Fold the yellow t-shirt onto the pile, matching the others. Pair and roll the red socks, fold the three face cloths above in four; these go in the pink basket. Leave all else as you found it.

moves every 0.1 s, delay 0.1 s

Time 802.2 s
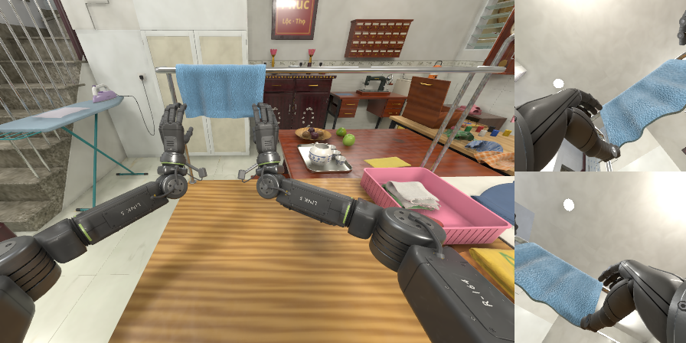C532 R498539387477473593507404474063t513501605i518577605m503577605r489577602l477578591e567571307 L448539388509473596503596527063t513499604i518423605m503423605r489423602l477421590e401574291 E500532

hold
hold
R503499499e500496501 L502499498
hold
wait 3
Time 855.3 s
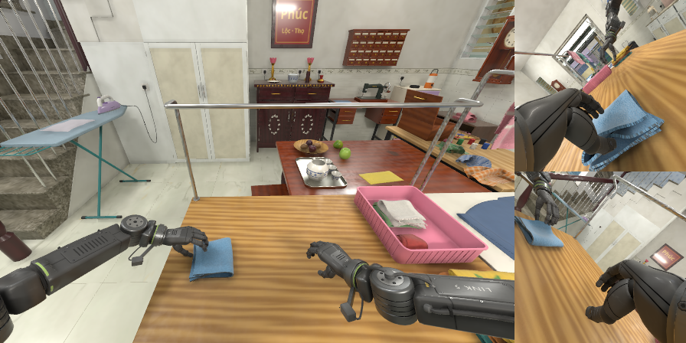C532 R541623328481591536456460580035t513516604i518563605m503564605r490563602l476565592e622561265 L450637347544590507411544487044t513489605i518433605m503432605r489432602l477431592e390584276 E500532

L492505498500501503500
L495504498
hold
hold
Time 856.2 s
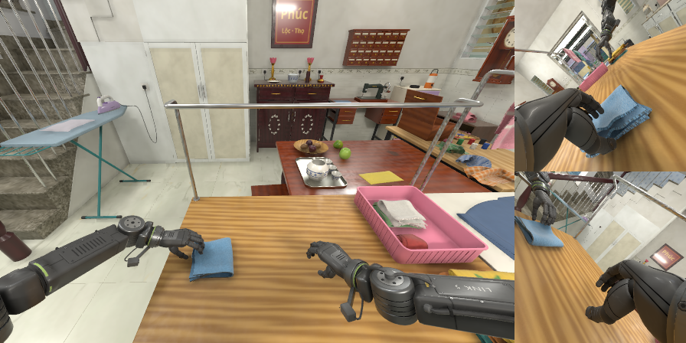C532 R541623328481591536456460580035t513516604i518563605m503564605r490563602l476565592e622561265 L447639346541591506410541489044t513489605i518433605m503432605r489432602l477431592e390584276 E500532

L501509499500501500500
L501509500499502499500
L501508500499502500500
L504506500499501501500
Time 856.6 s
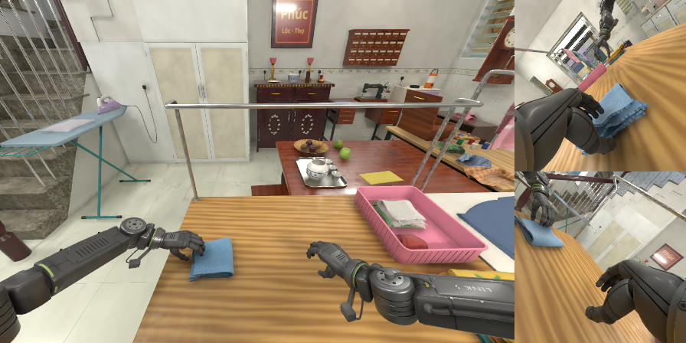C532 R541623328481591536456460580035t513516604i518563605m503564605r490563602l476565592e622561265 L447642346541591505410542490044t513489605i518433605m503432605r489432602l477431592e391585277 E500532

L506504500500500503500
L508502500500500504500
L508500500500500504500
L506500499
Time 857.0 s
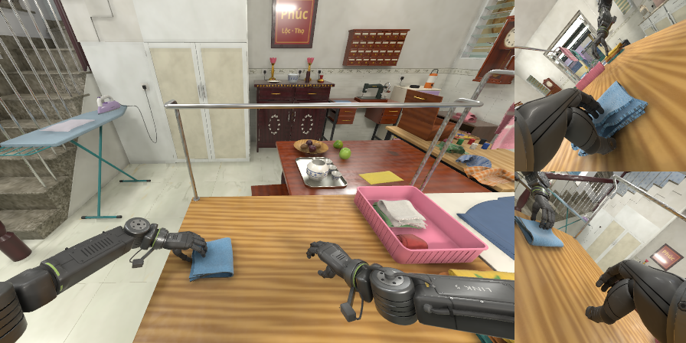C532 R541623328481591536456459580035t513516604i518563605m503564605r490563602l476565592e622561265 L448643347539592504408539490044t513489604i518433605m503432605r489432602l477431592e393586278 E500532

hold
hold
hold
L501500499500500502500
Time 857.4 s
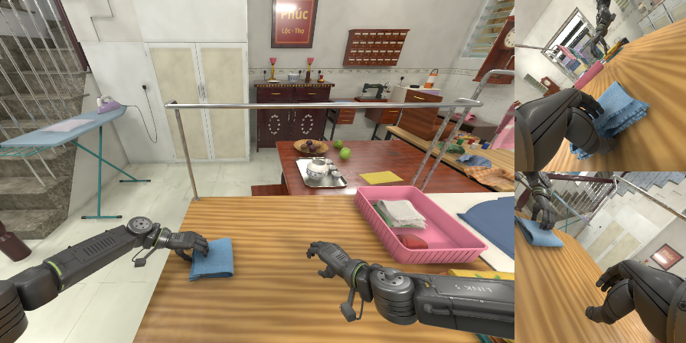C532 R541624328481591535456460580035t513516604i518563605m503564605r490563602l476565592e622561265 L449643347537593504408537490044t512489604i518433605m503432605r489432602l477431592e393585279 E500532

L501500499500500503500
L502501500500500505500e501493505
L502501500500500507500
L503501500499500509500
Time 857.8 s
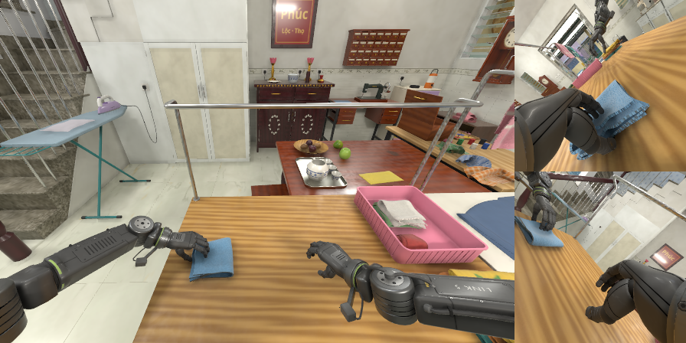C532 R541624328481591536456460580035t513516604i518563605m503564605r490563602l476565592e622561265 L450644347534594504407534490044t513489604i518433605m503432605r489432602l477431592e393585279 E500532

L503501500499500509500
L503502499499500509500
L503502499500500509500
L503501499500500508500
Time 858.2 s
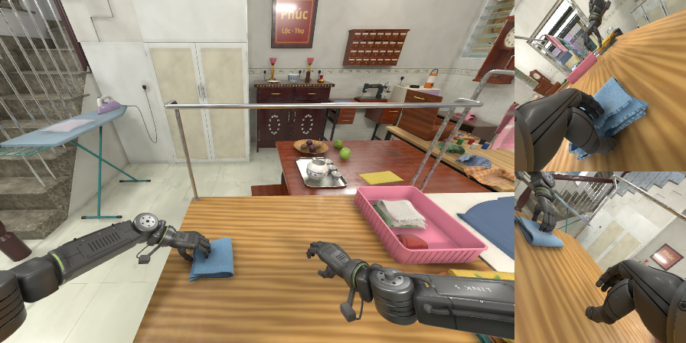C532 R541624328481591535456460580035t513516604i518563605m503564605r490563602l476565592e622561265 L450644347525597503404525489043t512489604i518433605m503432605r489432602l477431592e393582281 E500532

L503501499500500507500
Li500499500
hold
hold
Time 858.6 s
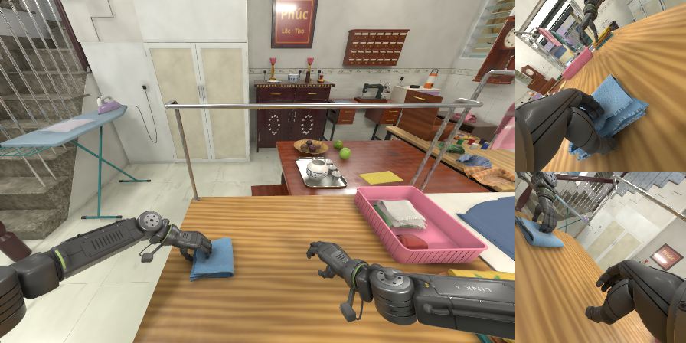C532 R541624328481591536456459580035t513516604i518563605m503564605r490563602l476565592e622561265 L451645347518598503402518489043t512489604i518433605m503433605r489432602l477431592e393580282 E500532

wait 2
L501502499499500499500t500495500i500505500m500505500r500505500l500503500
L502503499500500496500
L502503500500500495500t500495500i500505500r500505500
L502503500501500494500t500496500i500505500m500505500r500506500l500503500
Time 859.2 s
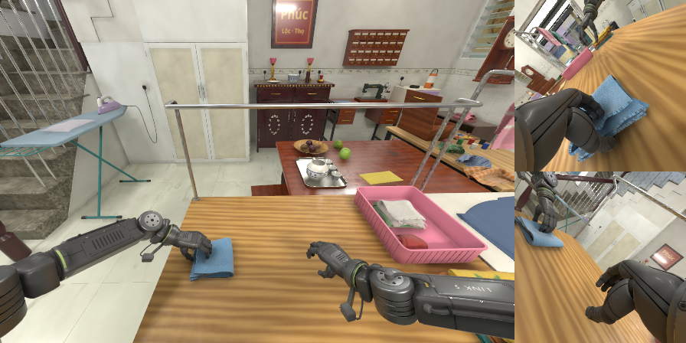C532 R541624328481591536456459580035t513516604i518563605m503564605r490563602l476565592e622561265 L451645347519598502402519489038t513486605i518436605m503435605r489435602l477433592e393580282 E500532

L502503499500500494500t500496500r500506500
L503503499500500494500t500496500i500505500m500504500r500506500l500503500
L503503499500500494500t500495500i500505500m500504500r500506499l500503500
L503503500501500493500i500505500m500504500r500506499
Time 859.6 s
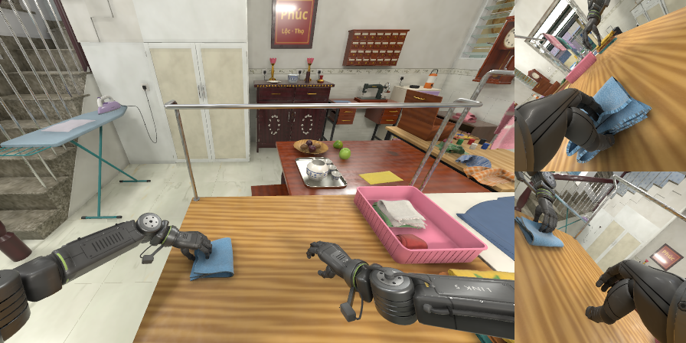C532 R541624328481591536456459580035t513516604i518563605m503564605r490563602l476565592e622561266 L452645347525597503404525489031t513483605i518440605m503439605r489441603l477436592e393582282 E500532

L503503499501500492500t500495500i500505500m500504500r500506500l500503500
L503503499501500491500t500495500i500506500m500504501r500505500l500503500
L503503499501500489500t500494500i500506500m500504501r500505500l500504500
L503504499501500487500t500494500i500507500m500505500r500506499l500504500
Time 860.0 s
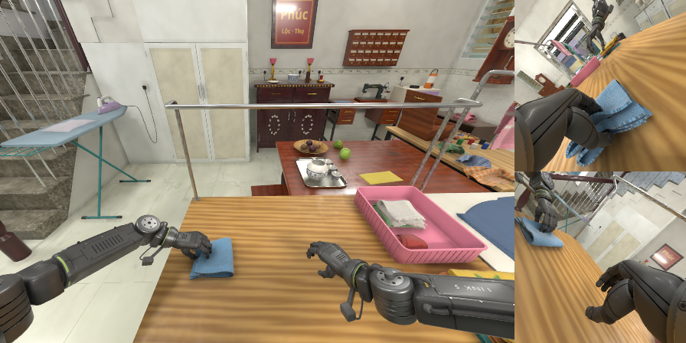C532 R541624328481591536456459580035t513516604i518563605m503564605r490563602l476565592e622561266 L453645347533594504406533490023t513480605i518444606m503443605r489447603l477439592e394585281 E500532

L502503499501500486500t500494500i500508500m500506500r500506500l500505500
L503503499502500487500t500493499i500508499m500506499r500506500l500506500
L502503499501500490500t500498500i500510499m500506500r501506499l500506500
L502503499t500498499i500504498m500507499r501508499l500506499
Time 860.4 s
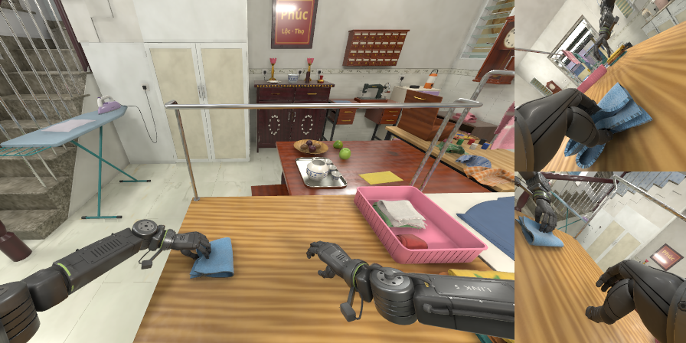C532 R541624328481591536456459580035t513516604i518563605m503564605r490563602l476565592e622561266 L454644348545589505411545490016t512477605i518449607m503448606r489452603l477445592e395589280 E500532

Lm500507499l500506499
R500500500 Lm500507499r500507499l500506500
Li500503499m501504499r500505499l500505500
L500503499t501485496i499509497m501505497r500503499l500504500
